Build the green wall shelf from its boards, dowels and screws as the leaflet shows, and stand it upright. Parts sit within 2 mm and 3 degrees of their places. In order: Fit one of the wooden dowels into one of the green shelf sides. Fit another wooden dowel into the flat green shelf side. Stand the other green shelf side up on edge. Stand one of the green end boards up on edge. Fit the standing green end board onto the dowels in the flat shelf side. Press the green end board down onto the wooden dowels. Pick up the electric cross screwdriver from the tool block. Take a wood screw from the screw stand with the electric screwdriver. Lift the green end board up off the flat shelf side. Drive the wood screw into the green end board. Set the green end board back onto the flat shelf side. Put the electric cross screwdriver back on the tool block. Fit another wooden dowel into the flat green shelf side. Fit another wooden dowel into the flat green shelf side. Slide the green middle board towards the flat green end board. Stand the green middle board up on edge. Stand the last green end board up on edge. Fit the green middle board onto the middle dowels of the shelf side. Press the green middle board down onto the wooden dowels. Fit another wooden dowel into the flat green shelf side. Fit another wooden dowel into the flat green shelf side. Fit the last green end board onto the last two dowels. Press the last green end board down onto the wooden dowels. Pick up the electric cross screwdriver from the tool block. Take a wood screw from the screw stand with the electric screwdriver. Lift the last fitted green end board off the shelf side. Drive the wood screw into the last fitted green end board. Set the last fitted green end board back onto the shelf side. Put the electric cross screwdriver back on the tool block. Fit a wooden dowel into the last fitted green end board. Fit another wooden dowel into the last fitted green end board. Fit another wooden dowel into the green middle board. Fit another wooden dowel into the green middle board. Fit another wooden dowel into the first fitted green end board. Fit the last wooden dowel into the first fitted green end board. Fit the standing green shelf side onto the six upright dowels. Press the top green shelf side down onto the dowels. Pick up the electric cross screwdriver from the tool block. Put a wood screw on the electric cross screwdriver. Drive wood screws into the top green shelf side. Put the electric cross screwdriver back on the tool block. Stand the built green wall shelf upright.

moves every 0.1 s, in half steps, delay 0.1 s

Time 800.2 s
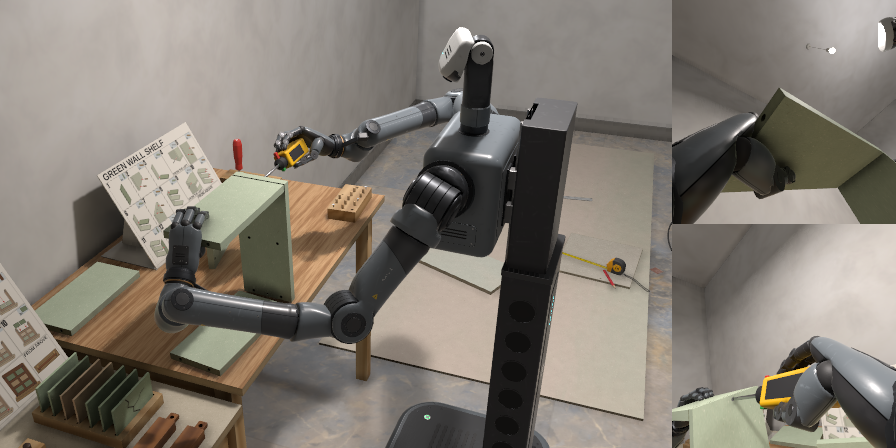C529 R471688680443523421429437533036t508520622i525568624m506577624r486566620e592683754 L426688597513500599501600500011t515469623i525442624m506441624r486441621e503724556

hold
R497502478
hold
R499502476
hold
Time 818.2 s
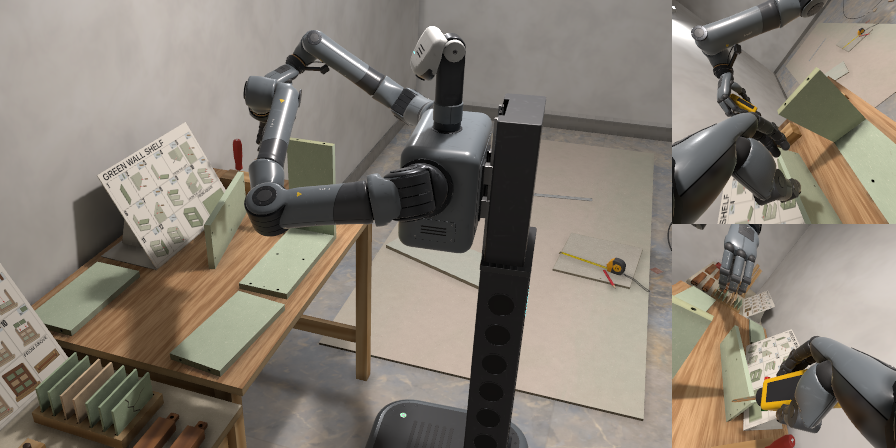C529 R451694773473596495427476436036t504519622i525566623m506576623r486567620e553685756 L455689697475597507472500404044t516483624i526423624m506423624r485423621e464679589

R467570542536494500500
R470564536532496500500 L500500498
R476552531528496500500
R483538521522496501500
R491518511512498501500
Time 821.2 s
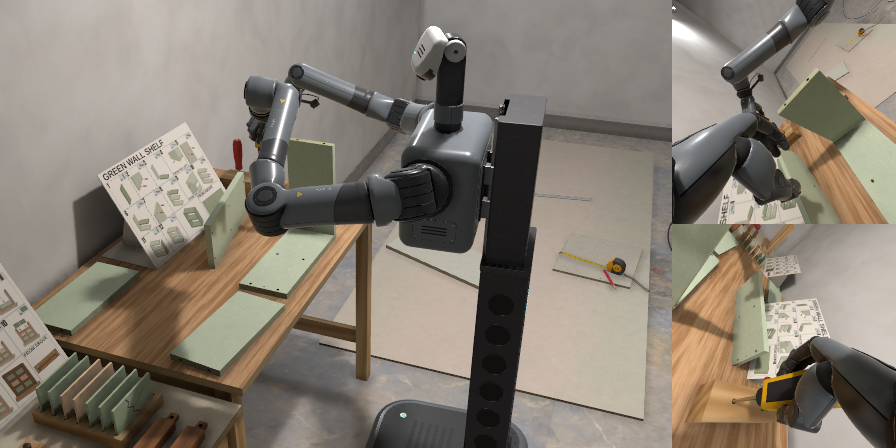C529 R445719784471594519427491432036t504519621i525566623m506576623r486567620e550691754 L456688696475597508472500404044t516483624i526423624m506423624r485423621e464679589

R498568500t520558471i498471487r500496499
R494580502
R494586504
R490498507500500502500
Rt517557471r500498499 L502498498
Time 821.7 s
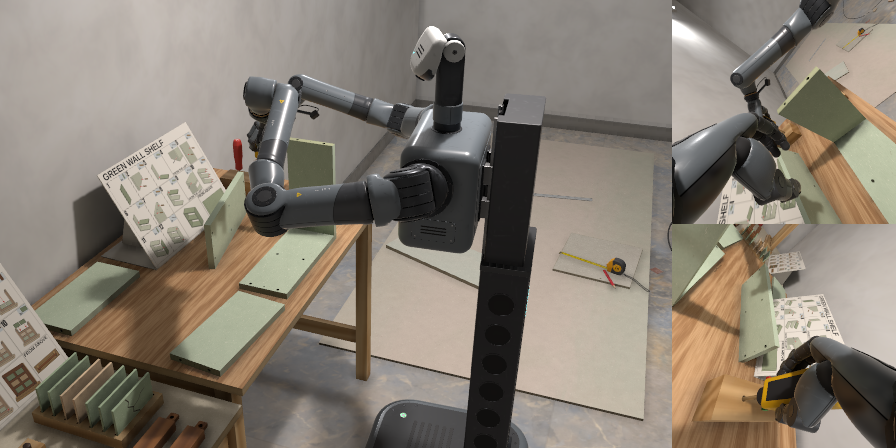C529 R444727784472594519427492432036t507519622i525567624m506576624r486567620e551694753 L454690698476597507472500404044t516483624i526423624m506423624r485423621e464679589

Rt516557471r500499500
hold
Rt516557471r500497499
R500502504 L498502504
Rr500498499
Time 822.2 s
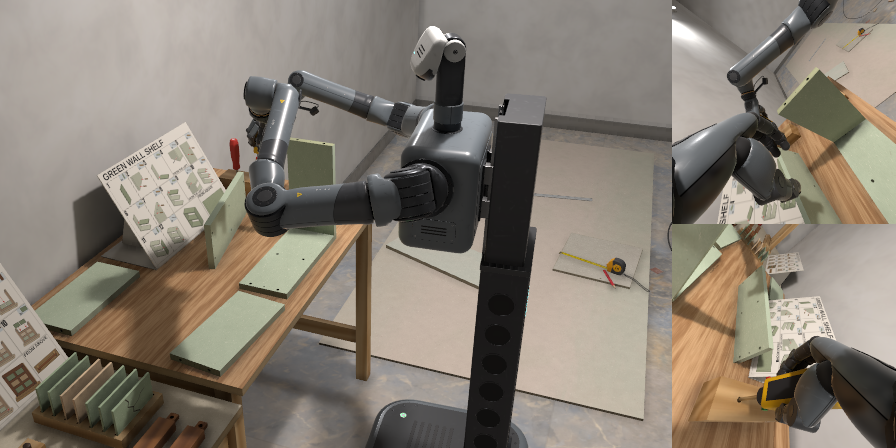C529 R444724784471594520427492432036t506519622i525567624m506576624r486567621e551693754 L455689697476597507472500404044t516483624i526423624m506423624r485423621e464679589

R500492498498500498500
R498492496500500496500
R494494498500500494500t516557471r500496499
R494496500500500494500
R494496500500500494500
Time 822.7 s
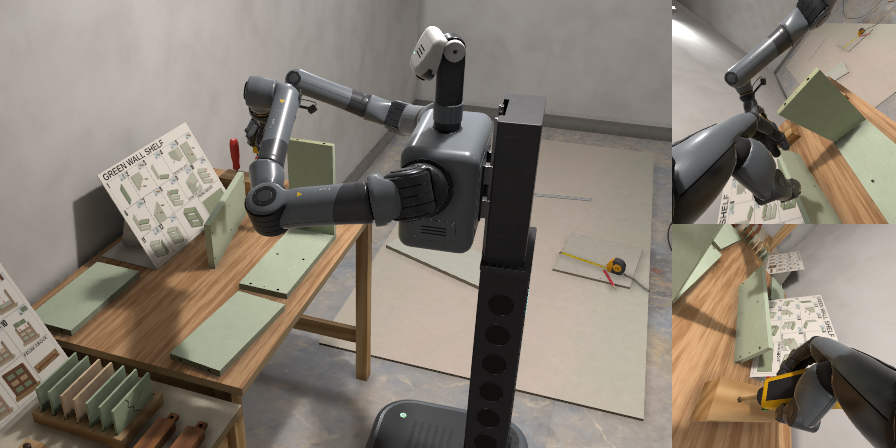C529 R443723784474595519427494432036t506519622i525567624m506576624r486567621e548691753 L455689697475597507472500404044t516483624i526423624m506423624r485423621e464679590

R494494498500500494500
R494494496500500494500
R492492496500500494500 L500500498
R494494498500500494500
R494494498500500494500t515556471r500497499
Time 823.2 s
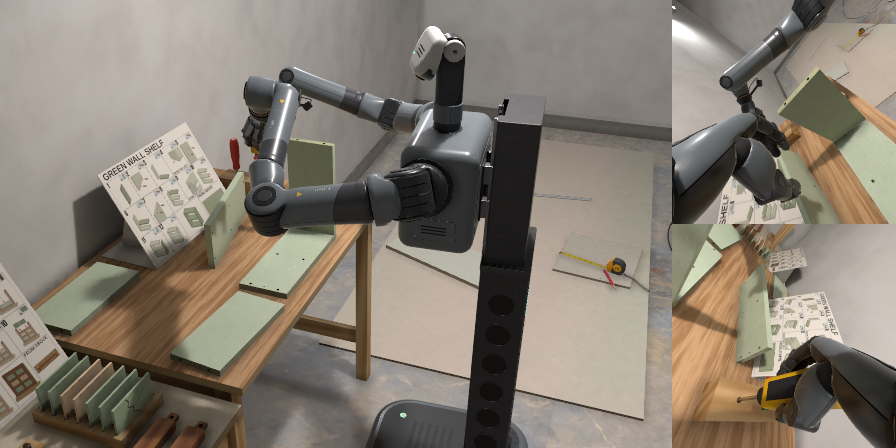C529 R441723784479596519427498432036t506519622i525567624m506576624r486567621e543689752 L455689697475597507472500404044t516483624i526423624m506423624r485423621e464679589

R496498498
R498504498500500496500
R500510500 L502498498
R500514500
R502518498
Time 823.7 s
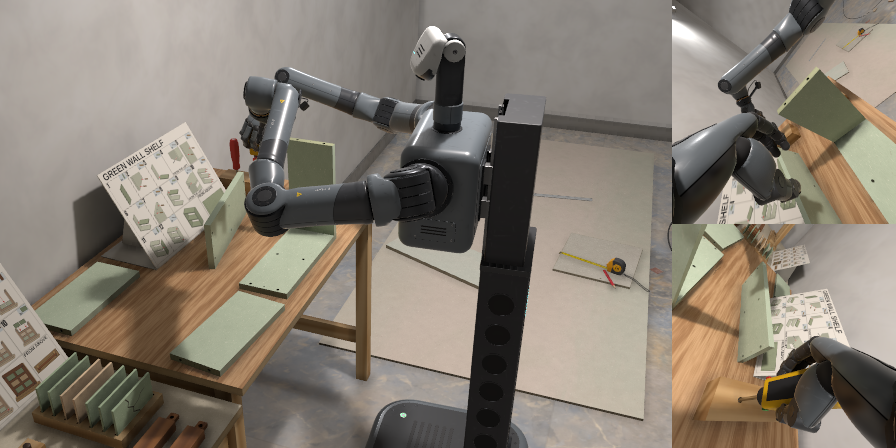C529 R440725784482596519427500432035t505519622i525567624m506576624r486567621e541689751 L455689697475597507472500404044t516483624i526423624m506423624r485423621e464679589

R502518498
R502510498
hold
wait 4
R504496500
Rt515556472m500484495r501496499
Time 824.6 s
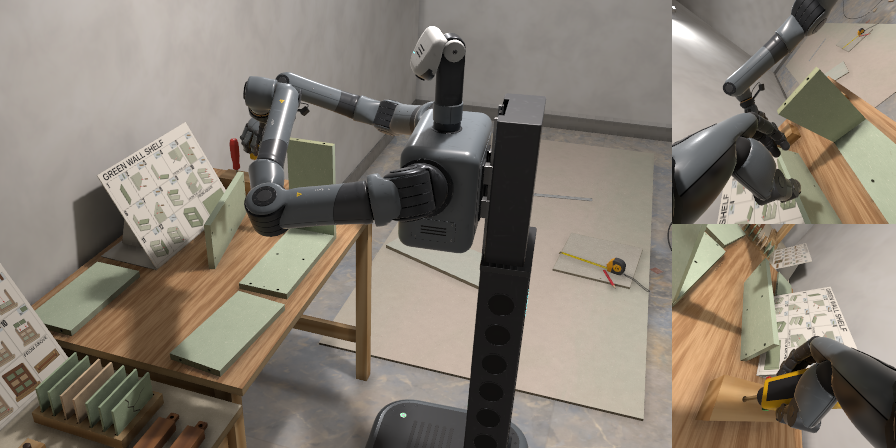C529 R440728784482596520427500432035t505519622i525567624m506576624r486567621e541690751 L455689697475597507472500404044t516483624i526423624m506423624r485423621e464679589

hold
hold
R502506498
R504514498
R504518498
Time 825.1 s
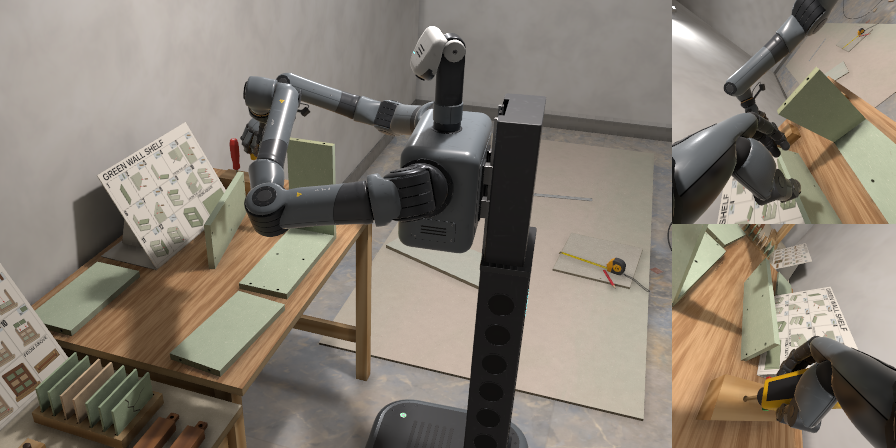C529 R440730784482596519426500432035t505519622i525567624m506576624r486567621e542691751 L455689697475597507472500404044t516483624i526423624m506423624r485423621e464679589

R502514498
R504512500
R504508500
hold
hold
